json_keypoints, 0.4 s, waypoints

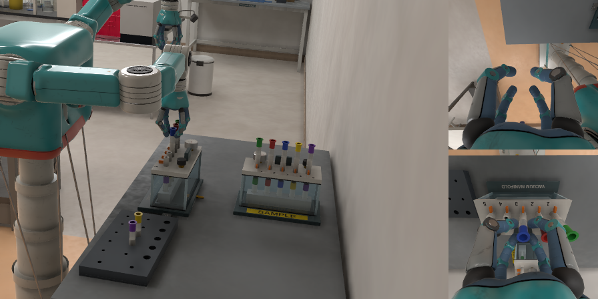R 404 -26 1019, 0 1 -100, 77 63 0, 26, tips 0 -20 122, 19 0 123, 0 19 123, -19 0 122. L 321 439 1169, -1 0 -100, 62 -78 0, 36, tips 0 25 123, 25 0 123, 0 -25 123, -25 0 123. Base. Camera 564 -1541 1555, -1 93 -36, 100 4 8
{"right": {"points": [403.9, -27.0, 1138.6, 386.1, -40.5, 1018.5, 421.3, -11.6, 1018.7], "thumb": [0.0, -20.1, 122.2], "index": [19.0, 0.0, 122.7], "middle": [0.0, 18.8, 122.8], "ring": [-18.8, 0.0, 122.5]}, "left": {"points": [322.0, 439.6, 1289.5, 338.7, 417.3, 1169.4, 303.7, 461.4, 1169.6], "thumb": [0.0, 24.7, 122.9], "index": [24.5, 0.0, 123.4], "middle": [0.0, -25.0, 122.9], "ring": [-24.6, 0.0, 122.9]}, "base": [0.0, 0.0, 0.000]}

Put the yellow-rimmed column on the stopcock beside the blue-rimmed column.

{"right": {"points": [403.9, -27.3, 1148.1, 384.6, -42.2, 1028.1, 422.8, -10.8, 1028.2], "thumb": [0.0, -21.1, 122.8], "index": [21.4, 0.0, 123.0], "middle": [0.0, 21.6, 123.0], "ring": [-22.2, 0.0, 122.4]}, "left": {"points": [322.2, 439.6, 1289.4, 338.7, 417.4, 1169.3, 304.0, 461.3, 1169.5], "thumb": [0.0, 24.6, 122.8], "index": [24.4, 0.0, 123.5], "middle": [0.0, -24.8, 122.8], "ring": [-24.5, 0.0, 122.9]}, "base": [-0.2, 0.0, 0.000]}
